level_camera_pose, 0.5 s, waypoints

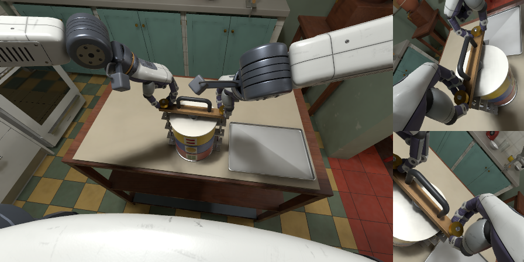R 78 363 320, 0 100 0, -12 0 99, 21, tips 13 28 124, 24 63 125, 7 63 125, -10 40 60, -21 40 55. L -96 361 345, 0 100 0, -87 0 -49, 21, tips 15 -29 124, 24 -65 125, 6 -65 125, -10 -42 56, -22 -42 51. Base. Head 7 56. Camera 602, 0 83 56, 100 0 0
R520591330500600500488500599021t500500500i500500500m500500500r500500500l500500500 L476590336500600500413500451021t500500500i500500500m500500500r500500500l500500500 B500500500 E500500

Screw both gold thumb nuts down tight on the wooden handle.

R519591330500600500532500595004t508532487i498486495m499485493r500501496l500501497 L476590336500600500413500451006t504471489i497517495m500512495r500501500 E501500
